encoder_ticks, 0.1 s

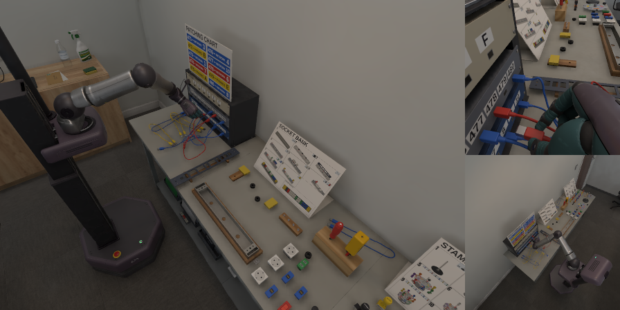R joints 20 72 48 87 66 -77 1, 678 -23 953, 60 -4 -80, -7 -100 0, 3, tips 16 33 125, 16 57 125, 6 45 64, -10 43 57, -21 41 52. Torso joints 804. Base. Camera 122 -1146 1842, 41 58 -70, 83 -56 2
2275,2870,2595,3034,2800,1172,2055,3,16,33,125,16,57,125,6,45,64,-10,43,57,-21,41,52,804,0,0,2048

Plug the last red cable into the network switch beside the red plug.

2234,2949,2561,2962,2772,1192,2078,0,17,47,121,18,44,120,6,45,64,-10,43,56,-21,41,52,804,0,0,2048
